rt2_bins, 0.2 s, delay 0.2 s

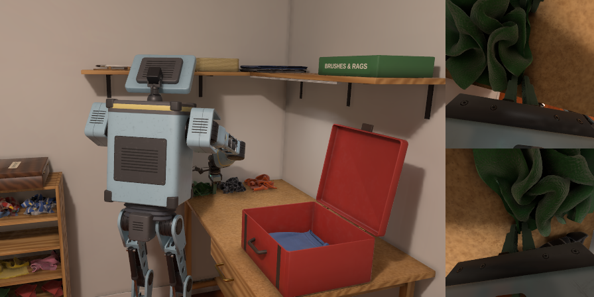R 548 -139 16, 12 6 -99, 84 53 13, 10. L 454 -29 17, 27 -21 -94, -81 -57 -11, 11. Base. Camera -1640 -736 767, 95 24 -21, 25 -97 2

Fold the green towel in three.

0 129 129 128 128 128 128 253 129 128 128 128 128 128 239 128 128 128
